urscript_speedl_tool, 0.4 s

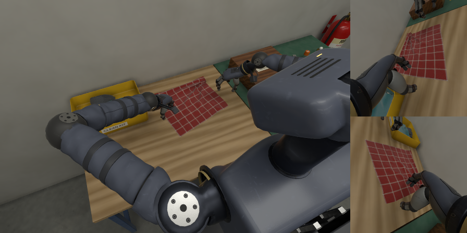R 259 764 735, -3 100 1, -97 -3 23, 57, tips 15 11 124, 24 83 126, 6 83 126, -10 40 66, -22 39 59. L -51 756 576, 2 100 3, -40 3 -92, 53, tips 15 -13 125, 24 -81 125, 6 -81 125, -10 -40 66, -22 -39 60. Base. Camera 875, -1 81 59, 100 1 0

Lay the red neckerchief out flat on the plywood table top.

speedl(in_tool([0.011, 0.008, 0.022, 0.00, 0.03, -0.71]), a=5) # right
rq_move(104) # right
set_thumb([0.000, 0.000, 0.000]) # right
set_index([0.000, 0.000, 0.000]) # right
set_middle([0.000, 0.000, 0.000]) # right
set_ring([0.000, 0.000, 0.000]) # right
set_little([0.000, 0.000, 0.000]) # right
speedl(in_tool([0.034, -0.006, 0.022, 0.00, 0.00, 0.60]), a=5) # left
rq_move(112) # left
set_thumb([0.000, 0.000, 0.000]) # left
set_index([0.000, 0.000, 0.000]) # left
set_middle([0.000, 0.000, 0.000]) # left
set_ring([0.000, 0.000, 0.000]) # left
set_little([0.000, 0.000, 0.000]) # left
set_base([0.000, 0.000, 0.000])
